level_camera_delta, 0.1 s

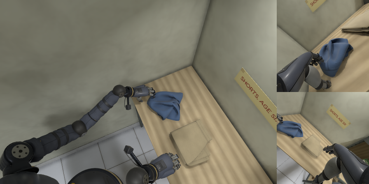R 23 835 86, 0 100 0, 86 0 50, 96, tips 15 -12 123, 21 106 124, 4 106 125, -13 107 122, -28 104 102. L -36 1061 499, 25 97 6, -93 26 -25, 67, tips 15 -6 125, 21 -88 126, 4 -88 125, -12 -89 122, -27 -90 109. Base. Camera 1916, -8 89 46, 100 9 0

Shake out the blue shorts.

R500500500 L501505500500500500501t500500500i500500500m500500500r500500500l499499500
